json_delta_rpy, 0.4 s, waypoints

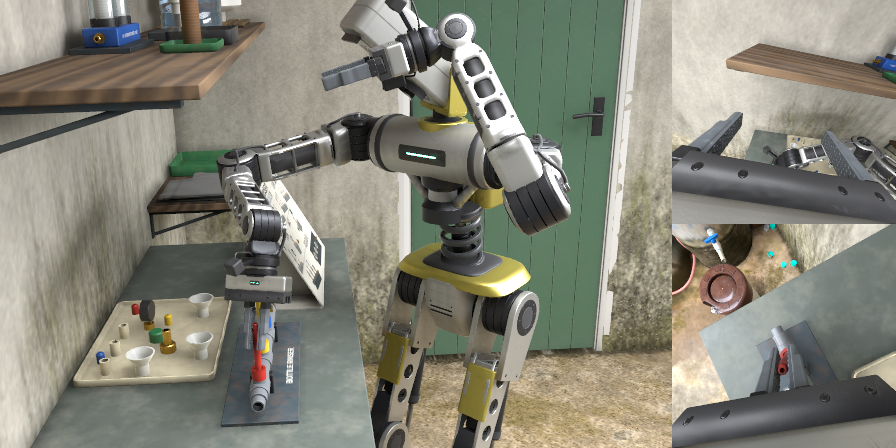R 545 -39 923, 34 20 -92, 51 -86 0, 12. L 431 59 1380, 68 -68 -28, -71 -70 -5, 110. Base. Camera 1276 879 1529, -68 -66 -32, -69 73 -3

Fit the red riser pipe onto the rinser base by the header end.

{"right": {"position": {"x": 0.0, "y": -1.1, "z": -8.9}, "rotation": {"roll": 0.0, "pitch": 0.4, "yaw": -0.1}, "grip": 0.00}, "left": {"position": {"x": 0.0, "y": -0.2, "z": 0.0}}, "base": {"forward": 0.1, "left": 0.0, "turn_left": 0.0}}
